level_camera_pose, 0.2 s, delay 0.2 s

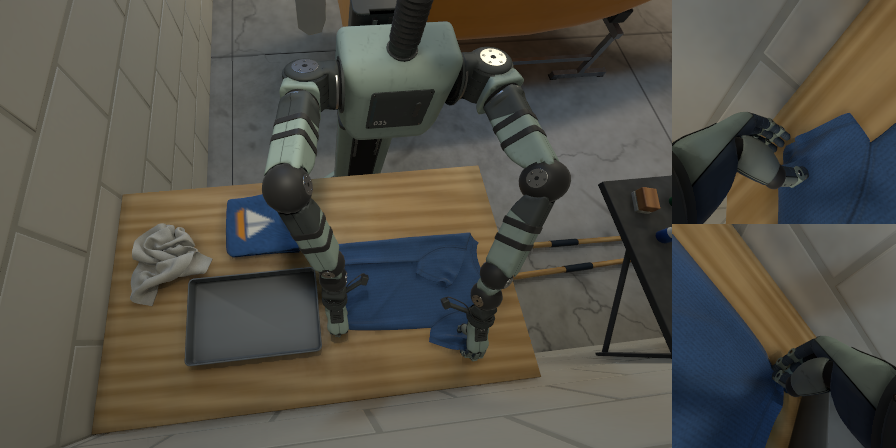R 43 969 60, 1 100 -1, 11 -1 -99, 0, tips 14 41 102, 19 47 106, 3 45 105, -10 39 102. L 383 956 13, -1 100 -2, -10 2 99, 42, tips 12 -12 105, 17 -67 105, 3 -66 105, -11 -67 102. Base. Camera 982, 3 94 35, 100 -3 0
R511742265501600499511499401000t500500500i500500500m500500500r500500500 L596739253499600498490502599042t500500500i500500500m500500500r500500500 B500500500

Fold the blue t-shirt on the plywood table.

R511743265501600499511499401000t503521488i497480491m501491495 L596741254500600497489503599042
